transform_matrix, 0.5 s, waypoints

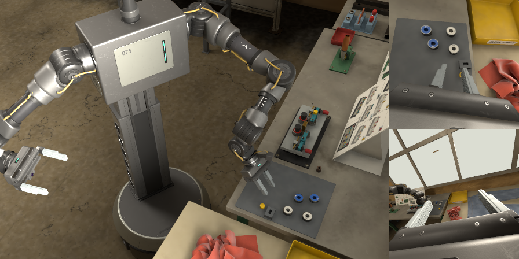R 453 -440 463, 70 71 -7, 71 -70 -5, 110. L 604 232 83, 59 21 -78, 34 -94 0, 36. Camera 1327 -417 1435, -61 30 -73, 49 87 -5
right matrix: 0.083 0.708 0.701 0.453 0.016 -0.705 0.709 -0.440 0.996 -0.048 -0.070 0.463; gripper: 0.110
left matrix: 0.733 0.337 0.591 0.604 0.261 -0.942 0.213 0.232 0.628 -0.002 -0.778 0.083; gripper: 0.036

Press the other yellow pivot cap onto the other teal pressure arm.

right matrix: 0.083 0.708 0.701 0.453 0.016 -0.704 0.710 -0.440 0.996 -0.047 -0.070 0.463
left matrix: 0.737 0.289 0.611 0.622 0.224 -0.957 0.183 0.199 0.638 0.002 -0.770 0.054
